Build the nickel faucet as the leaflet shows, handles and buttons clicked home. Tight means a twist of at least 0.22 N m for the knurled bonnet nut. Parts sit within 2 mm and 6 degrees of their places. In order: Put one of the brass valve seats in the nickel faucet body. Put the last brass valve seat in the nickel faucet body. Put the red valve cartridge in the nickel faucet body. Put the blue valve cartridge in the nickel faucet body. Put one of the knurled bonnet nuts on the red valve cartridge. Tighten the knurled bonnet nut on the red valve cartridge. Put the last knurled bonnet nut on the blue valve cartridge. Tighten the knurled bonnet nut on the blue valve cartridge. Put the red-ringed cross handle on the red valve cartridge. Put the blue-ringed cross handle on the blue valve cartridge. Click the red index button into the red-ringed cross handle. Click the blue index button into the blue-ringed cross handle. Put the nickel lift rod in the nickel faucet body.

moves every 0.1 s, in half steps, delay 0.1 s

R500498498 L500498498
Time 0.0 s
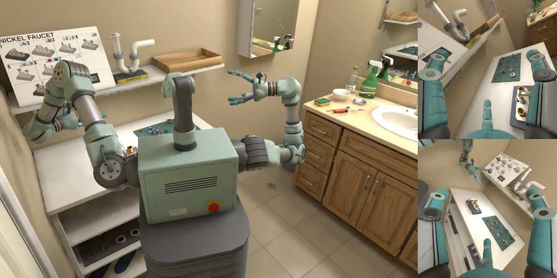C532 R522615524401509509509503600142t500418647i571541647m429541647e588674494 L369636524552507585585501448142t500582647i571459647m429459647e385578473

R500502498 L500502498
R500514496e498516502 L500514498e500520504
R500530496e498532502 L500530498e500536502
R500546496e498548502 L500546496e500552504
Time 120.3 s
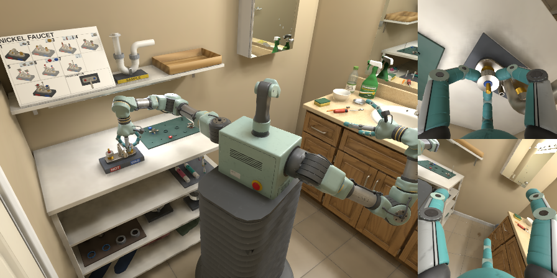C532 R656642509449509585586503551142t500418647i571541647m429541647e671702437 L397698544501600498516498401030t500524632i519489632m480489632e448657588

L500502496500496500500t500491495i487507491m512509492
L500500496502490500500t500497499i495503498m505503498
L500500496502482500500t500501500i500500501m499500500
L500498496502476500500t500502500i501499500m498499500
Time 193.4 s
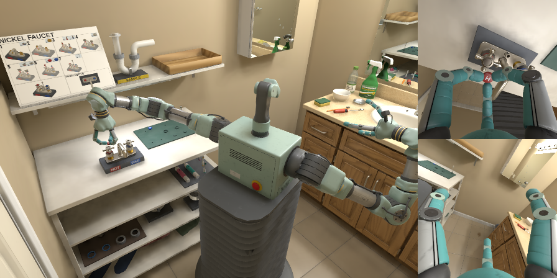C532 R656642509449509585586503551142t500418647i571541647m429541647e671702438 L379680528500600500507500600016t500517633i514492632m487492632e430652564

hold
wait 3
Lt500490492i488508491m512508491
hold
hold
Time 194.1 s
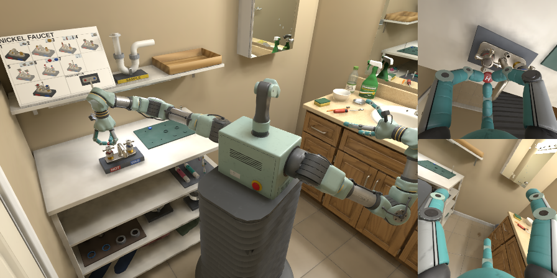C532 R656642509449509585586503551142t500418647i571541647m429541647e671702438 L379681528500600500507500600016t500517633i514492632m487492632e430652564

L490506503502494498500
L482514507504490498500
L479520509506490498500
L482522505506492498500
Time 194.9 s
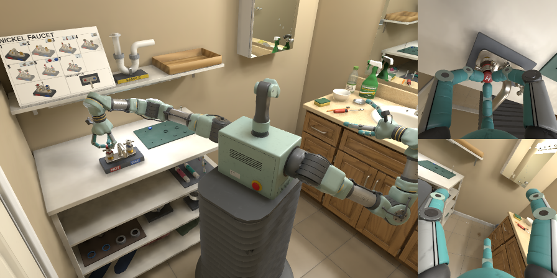C532 R656642509449509585586503551142t500418647i571541647m429541647e671702438 L375686530502600503500497600016t500517632i514493632m487493632e429653563

hold
hold
L500504498t500484488i482512484m518512484
L500510498t500479483i475515475m525516475
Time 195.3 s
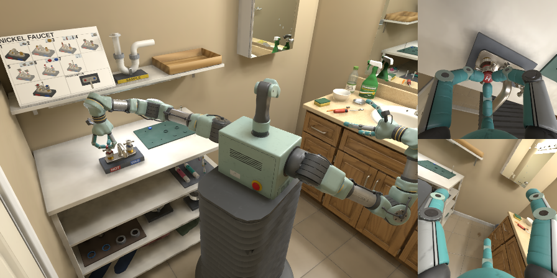C532 R656642509449509585586503551142t500418647i571541647m429541647e671702438 L375687530501600503500497600016t500517632i514493632m487493632e429653563

L500514498t500478482m525516474
L500520498
L498524498i474516475
L498528498t500479484i473515474m526515474
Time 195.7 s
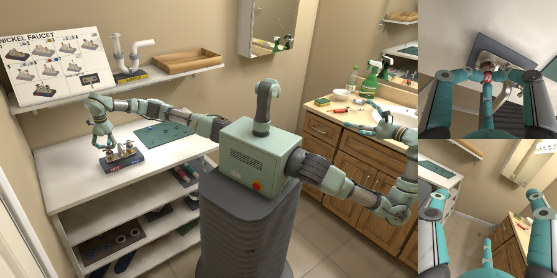C532 R657642509449509585586504551142t500418647i571541647m429541647e671702438 L375687530500600503500497600016t500517632i514492632m487493632e429653563

L498530498
hold
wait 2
L498520498
L498512498
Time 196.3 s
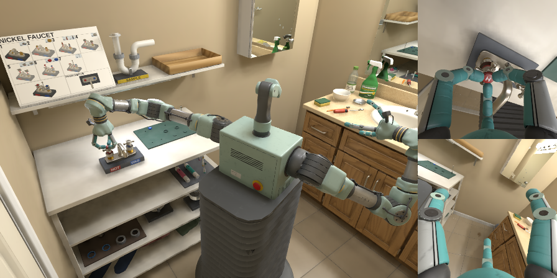C532 R657642509449508585586504551142t500418647i571541647m429541647e671702438 L375687530500600503500497600017t500518631i514493631m487493631e429653563

L498504498
L498498498
L500494498
L500492498
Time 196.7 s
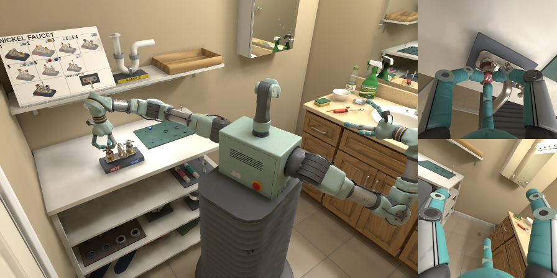C532 R656642509449509585586503551142t500418647i571541647m429541647e671702438 L375687530501600503500497600016t500518632i514493632m487493632e429653563

hold
Lt500479483i474515473m527515472
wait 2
Lt500488492i484509488m516509488
Lt500500499i499500500m501500500
Lt500502500i501499500m499499500
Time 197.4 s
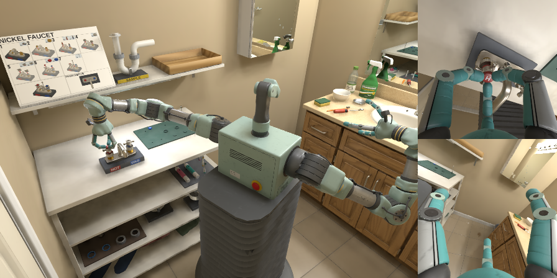C532 R656642509449509585586503551142t500418647i571541647m429541647e671702438 L375687530502600503500497600016t500517633i514493633m487493633e429653563

Lt500503500i503498500m497498500
Lt500504500i504498500m496498500
Lt500506500i506496500m493496500
Li505497500
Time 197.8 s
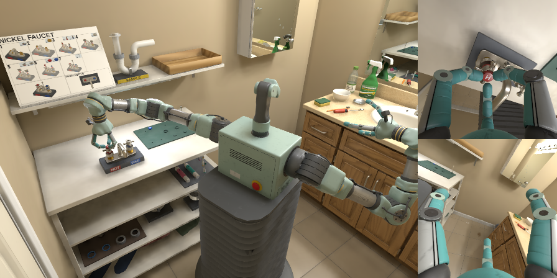C532 R656642509449509585586503551142t500418647i571541647m429541647e671702438 L375686530501600503500497600021t500520633i516491633m485491633e429653563

hold
hold
hold
L500490498500500502500
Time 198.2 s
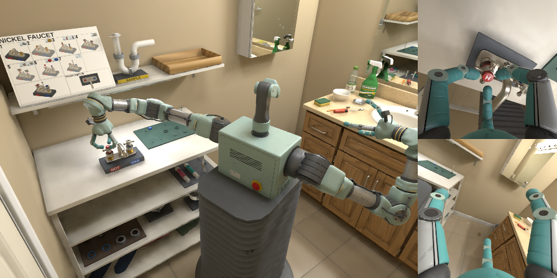C532 R656642509449509585586503551142t500418647i571541647m429541647e671702438 L375686530501600503500497600032t500525633i521488633m479488633e429653563

L502474502500502504500
L507460512501504512500t500499500
L516456527501508522500
L525462545502512532500
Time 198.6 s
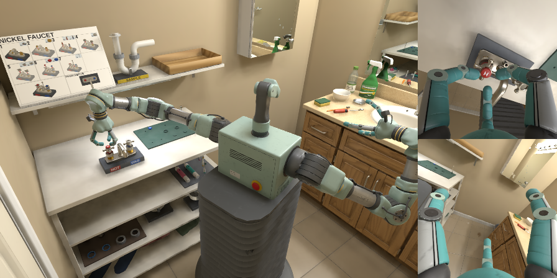C532 R656642509449509585586503551142t500418647i571541647m429541647e671702438 L376682531497600504502497600032t500524633i521488633m479488633e430652564

L536472564504516538500
L543486581504518536500
L548504595506518530500
L550520601507518524500
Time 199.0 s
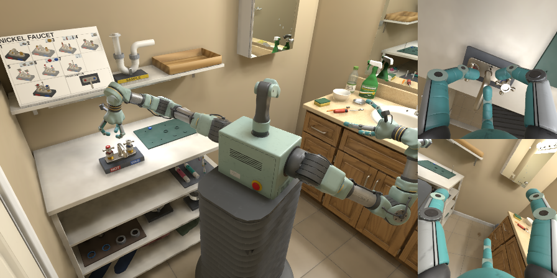C532 R656642509449509585586503551142t500418647i571541647m429541647e671702438 L382677544474596507513496599032t500524633i521488633m479488633e439657578

L551530603509516517500e589536583
L551532605509516513500e593528576
L551532605509516509500e592530566
L553534605506518508500
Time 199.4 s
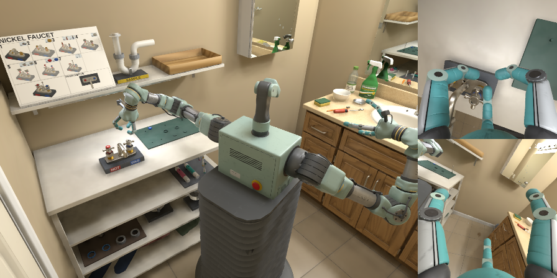C532 R656642509449509585586503551142t500418647i571541647m429541647e671702438 L390682562465593514522494597032t500524633i521488633m479488633e454664593

L551532603506516506500
L551536603508516503500
L549536603510516501500
L549534605508518501500e582532527
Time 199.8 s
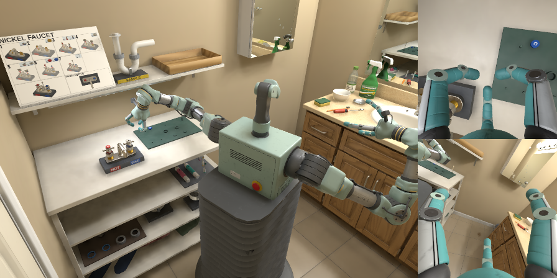C532 R656642509449509585586503551142t500418647i571541647m429541647e672702438 L400690584463590523534490594032t500524633i521488633m479488633e471670602

L551532605506520502500e579536521
L547534603504522502500e575542515
L540538598502522504500e565546508
L525540581500518504500
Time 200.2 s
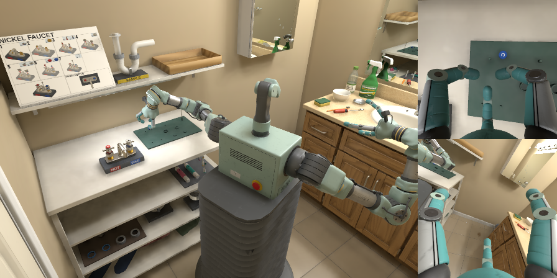C532 R656642509449509585586503551142t500418647i571541647m429541647e671702438 L409696604465589530546488588032t500524633i521488633m479488633e485677607

L507540554500512504500
L496532526
L493518508
L496506502
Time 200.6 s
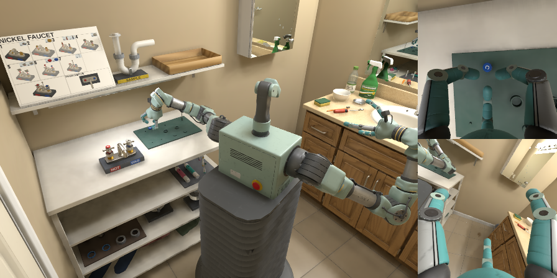C532 R656642509449509585586503551142t500418647i571541647m429541647e671702438 L411703614466588533552489585032t500524633i521488633m479488633e491684606

hold
hold
hold
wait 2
L496504500496500494500
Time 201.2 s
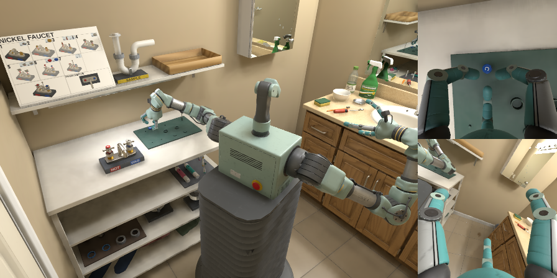C532 R656642509449509585586503551142t500418647i571541647m429541647e671702438 L411704614466588533552489585032t500524633i521488633m479488633e491685606

L492510504489500491500
L489518509483500483500
L487524511477500477500
L487524511474500472500
